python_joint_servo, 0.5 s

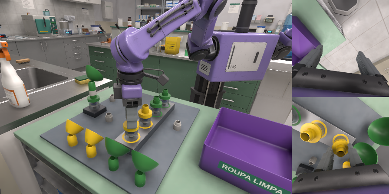R joints 135 16 -53 80 51 -75 48, 421 -622 103, 0 0 -100, 100 -2 0, 40. L joints 152 13 56 91 1 -100 86, 423 18 283, 0 0 -100, 0 100 0, 94. Torso joints 732. Base. Camera 810 -666 371, -88 19 -44, 20 98 4
right.servo_j([2.361, 0.278, -0.931, 1.392, 0.892, -1.307, 0.834])
right.gripper.move(0.040)
left.servo_j([2.651, 0.220, 0.985, 1.589, 0.013, -1.751, 1.506])
left.gripper.move(0.094)
torso.move(0.732)
base.move(0.000, 0.000, 0.000)

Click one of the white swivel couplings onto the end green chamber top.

right.servo_j([2.417, 0.246, -0.982, 1.390, 0.910, -1.401, 0.860])
left.servo_j([2.652, 0.222, 0.986, 1.592, 0.012, -1.750, 1.507])
